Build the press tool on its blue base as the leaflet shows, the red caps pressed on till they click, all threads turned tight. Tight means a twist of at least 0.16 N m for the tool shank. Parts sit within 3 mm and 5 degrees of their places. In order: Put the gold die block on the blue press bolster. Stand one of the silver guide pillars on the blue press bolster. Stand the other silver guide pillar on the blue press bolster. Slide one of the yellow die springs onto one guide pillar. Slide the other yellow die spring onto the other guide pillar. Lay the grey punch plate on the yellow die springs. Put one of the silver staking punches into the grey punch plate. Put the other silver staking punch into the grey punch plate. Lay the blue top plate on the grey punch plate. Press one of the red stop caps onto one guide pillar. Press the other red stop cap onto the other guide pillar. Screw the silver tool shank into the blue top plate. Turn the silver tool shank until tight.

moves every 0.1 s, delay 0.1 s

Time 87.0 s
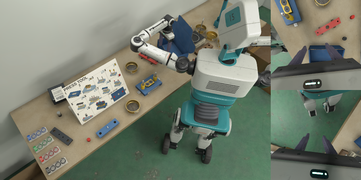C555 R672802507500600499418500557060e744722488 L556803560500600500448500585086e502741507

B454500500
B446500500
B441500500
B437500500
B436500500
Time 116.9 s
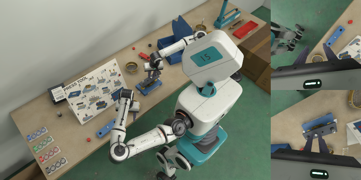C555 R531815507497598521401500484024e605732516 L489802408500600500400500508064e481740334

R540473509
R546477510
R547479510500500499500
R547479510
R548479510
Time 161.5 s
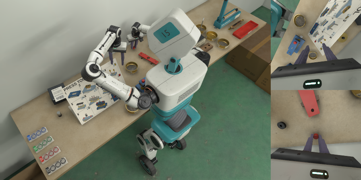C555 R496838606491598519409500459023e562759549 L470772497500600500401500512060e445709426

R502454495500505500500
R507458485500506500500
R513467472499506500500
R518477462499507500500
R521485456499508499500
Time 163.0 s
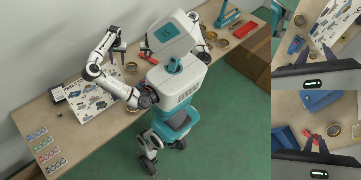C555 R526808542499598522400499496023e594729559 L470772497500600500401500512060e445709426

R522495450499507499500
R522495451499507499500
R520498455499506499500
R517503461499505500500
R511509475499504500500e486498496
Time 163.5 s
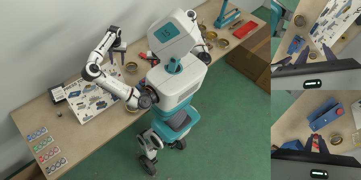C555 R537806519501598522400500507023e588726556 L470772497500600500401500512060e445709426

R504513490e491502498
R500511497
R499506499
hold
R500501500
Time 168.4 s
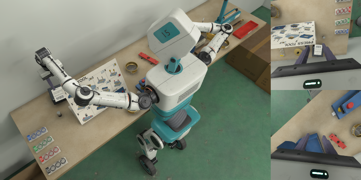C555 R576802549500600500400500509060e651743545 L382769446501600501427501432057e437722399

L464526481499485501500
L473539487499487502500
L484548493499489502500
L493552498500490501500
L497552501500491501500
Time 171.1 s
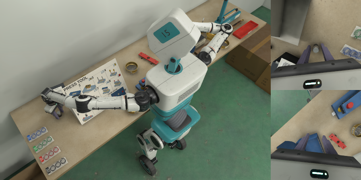C555 R576802549500600500400500509060e651743545 L367842438500600500465500406047e431752406

L500500500500500500460
L500500500500500500460
L500500500500500500460
L500500500500500500465
hold
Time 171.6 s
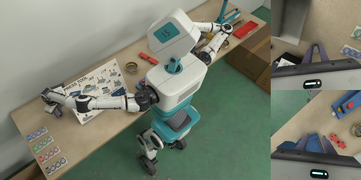C555 R576802549500600500400500509060e651743545 L367842438500600500465500406027e431752406

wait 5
L500486500
L500471500
L500459501
L500452500
L501449500
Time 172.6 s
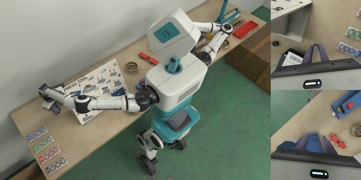C555 R576802549500600500400500509060e651743545 L367829438500600500465500406027e431747402

L501448500
L501448500
L500448500
L500448501
L501448501
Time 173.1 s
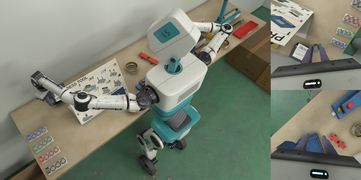C555 R576802549500600500400500509060e651743545 L367800438500600500465500406027e433737400

L505448502
L510450503
L522457505e506480491
L534466508e508483477
L543479509e508491469
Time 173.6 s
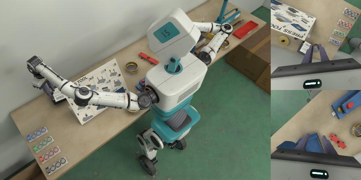C555 R576803550500600500400500509060e651743545 L374773440499600500465500406027e435726402

L549490510e506499469
L552497511e505504473
L552500511
L553501511
L553501512
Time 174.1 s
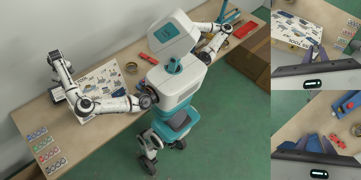C555 R576803549500600500400500509060e651743545 L401769445498600500465499406027e439726386

L552501512
L552501512e502498496
L553501512e502496498
L553502513500500498500e501494502
L552504515e501491506
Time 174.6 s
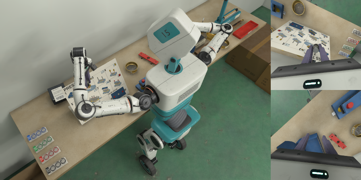C555 R576802549500600500400500509060e651743545 L430769452498600500465499406027e440727381

L551505516
L550507518
L550509519
L549511520e501482523
L548512522
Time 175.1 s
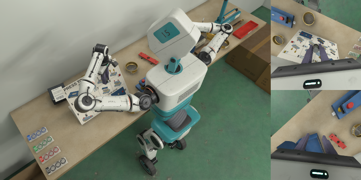C555 R576802549500600500400500509060e651743545 L457773461499600499465499406027e440720388

L547514524
L546516525
L545518526
L544520527
L543520527
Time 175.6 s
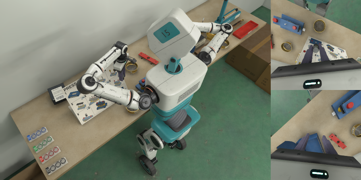C555 R576802549500600500400500509060e651743545 L481781474499600499465499406027e442710408

L542520528
L542521529e519492550
L542521528e523494549
L542521528e524498548
L542521528e526502548
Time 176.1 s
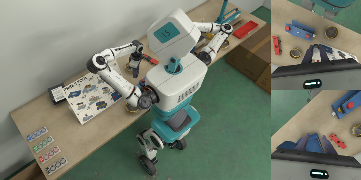C555 R576802549500600500400500509060e651743545 L506794490499600499465499406027e455704441

L542521528e529505546
L541521528e530508542
L536522524
L529522519
L518520511
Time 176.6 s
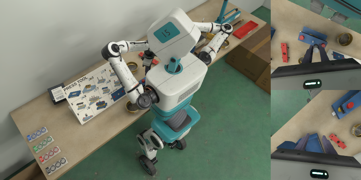C555 R576803550500600500400500509060e651743545 L525806503499600499465499406027e470708462

L507516504500499499500
L502510500
L500505500
hold
L501500500
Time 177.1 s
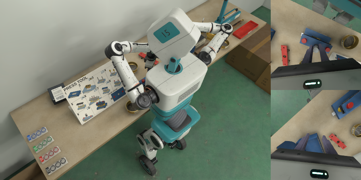C555 R576802549500600500400500509060e651743545 L527811504500600499466499406027e472711465

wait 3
L500500500
L500501499
L500502498501500500500
L500502498
L500502499
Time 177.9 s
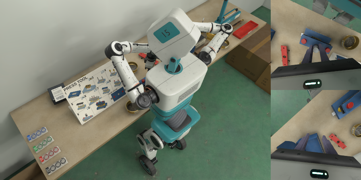C555 R576803549500600500400500509060e651743545 L527812504500600500465500406027e472711465

L500503500
L500504500
L500505500
L500505499
L500505499
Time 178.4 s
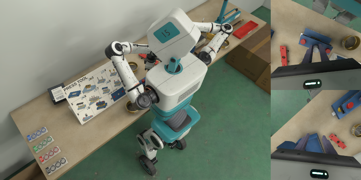C555 R576802549500600500400500509060e651743545 L527814503500600500466500406027e472712466

L500505500
L500499500
hold
hold
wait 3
L501500500500522500500
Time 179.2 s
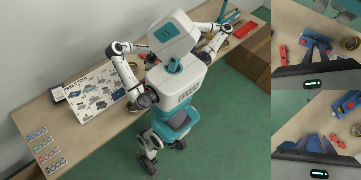C555 R576803549500600500400500509060e651743545 L527815503500600500466500406027e472712466

L501500500500544500500
L501501500500550500500e491513502
L501501500500550500500
L501501500500551500500
L501501500500551500500e494512502
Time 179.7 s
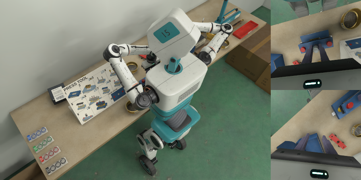C555 R576802549500600500400500509060e651743545 L527815503500600500413500451027e468718467

L501501500500551500500
L501501500500551500500
L501501500500551500500e495510501
L501501500500551500500
L501501500500551500500
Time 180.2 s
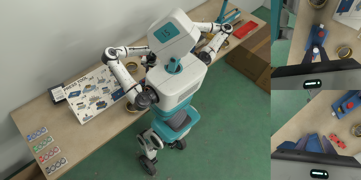C555 R576802549500600500400500509060e651743545 L527815503500600500411500545027e464725468

L501501500500551500500e497509501
L501501500500551500500
L501501500501551500500e496508500
L501501500501551500500
L501501500500551500500
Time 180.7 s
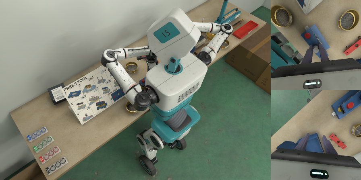C555 R576802549500600500400500509060e651743545 L526815503500600500487500599027e462730468

L501501500500551500500e498508501
L501501500500551500500
L501501499500551500500e498506500
L501501499500550499500
L501501499500550499500e498506500
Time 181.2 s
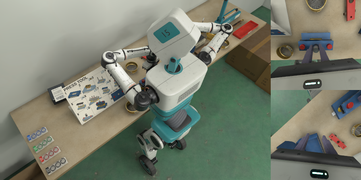C555 R576803549500600500400500509060e651743545 L527815504500600500575500566027e462734469

L501501499500551499500
L501501499501551500500
L500501499501551500500e498504499
L500501499500551499500
L500501499499547500500
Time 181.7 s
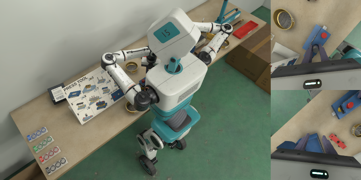C555 R576803549500600500400500509060e651743545 L527815504500600501597500475027e461737469

L500501499500529500500
hold
hold
hold
L500500500500500500500
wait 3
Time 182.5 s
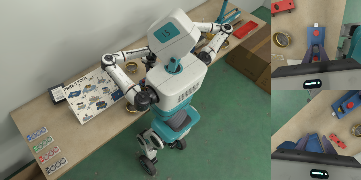C555 R576802549500600500400500509060e651743545 L527815504500600501576500435027e460739469

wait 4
L500500500500500500510
hold
hold
hold
L500500500500495500500
L500500500499476500500
L500501499499458500500
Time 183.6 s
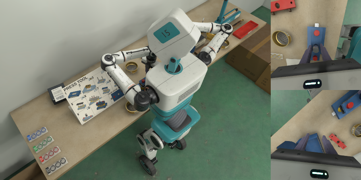C555 R576802549500600500400500509060e651743545 L527815504500600500581500441037e460739469

L500501499500450500500e500494499
L500500500500449500500
L500500500500449500500
L500500500500449500500e501492499
L500500500500449500500
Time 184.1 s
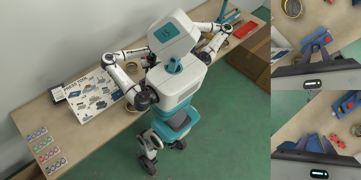C555 R576803549500600500400500509060e651743545 L527815503500600500591500541037e461736469

L500500500500449500500
L500500500500449500500
L500500500500449499500e502492499
L500500500500450499500
L500500500499450500500
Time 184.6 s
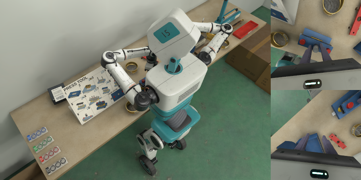C555 R576803549500600500400500509060e651743545 L527815503500600501526499597037e462733468

L500500500499449500500e503491500
L500500500500449500500
L500500500500449500500
L500500500499449500500e503491499
L500500500500449499500
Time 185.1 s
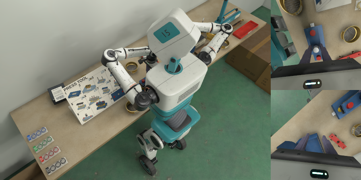C555 R576803549500600500400500509060e651743545 L527815503500600500427500569037e464728468

L500500500500449499500
L500500499499449500500e504489499
L500500500499449500500
L500500500500449500500
L500500500500449500500e506487498
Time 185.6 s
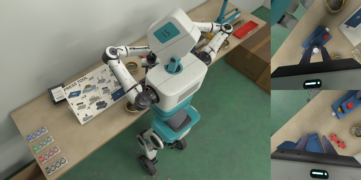C555 R576802549500600500400500509060e651743545 L527815503500600500401500487037e465723468

L500499500500450500500
L500499500500450500500
L500500500500449499500e508487498
L500501500500449499500
L500500500500449500500
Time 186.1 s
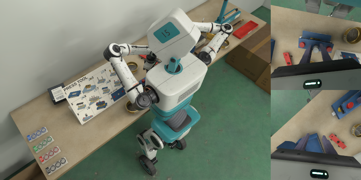C555 R576802549500600500400500509060e651743545 L527815503500600500464500407037e470715466

L500499500500454500500
L500500500500473499500
L500500500
L500500500500499500500e503497500
L501500500500500500463
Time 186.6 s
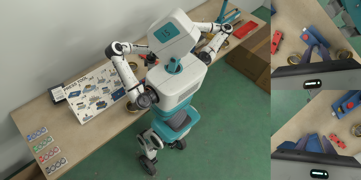C555 R576802549500600500400500509060e651743545 L527815503500600500507500400037e472712466

hold
hold
L499500500
hold
hold
L499500500500505501500
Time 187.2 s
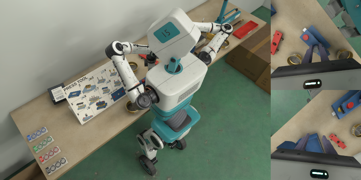C555 R576803549500600500400500509060e651743545 L527815503501600500507500400027e472711466

L499500500500525501500
L499500500500544500500
L499500500500551500500e491513502
L500500500501551500500
L500500500501551500500
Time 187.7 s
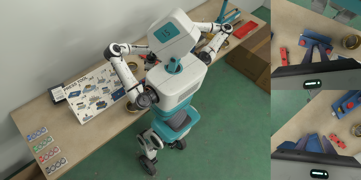C555 R576802549500600500400500509060e651743545 L527815503500600500453500412027e469716467

L500500501501552500500e495512502
L500500501501552500500
L501500501501552500500
L501500501501552500500e495510501
L501500501501552500500
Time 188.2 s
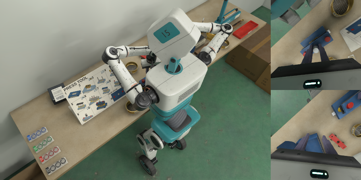C555 R576802549500600500400500509060e651743545 L527815503500600500400500491027e465723468

L501500501501552500500
L501500501500552500500e497508501
L501500501500552500500
L502500500501552500500
L502500500501552500500e496508500
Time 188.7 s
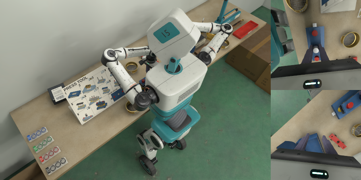C555 R576802549500600500400500509060e651743545 L526815503500600500439500579027e463729468

L502500500500552500500
L502500500500552499500e497507500
L501500500500553499500
L501500499500553500500
L501500499501552500500e498506500
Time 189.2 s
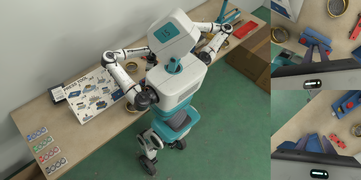C555 R576802550500600500400500509060e651743545 L527815504500600500543500590027e461734469

L501500499500552500500
L501500499500552500500
L501500499500552499500e499505500
L500500499500552499500
L500500499500552500500
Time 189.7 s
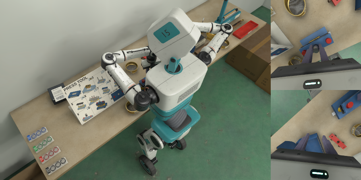C555 R576803550500600500400500509060e651743545 L527815504500600500597500522027e461737469

L500500498500552500500e499504500
L500500499500552500500
L500500499500547500500
L500500499500528500500
hold
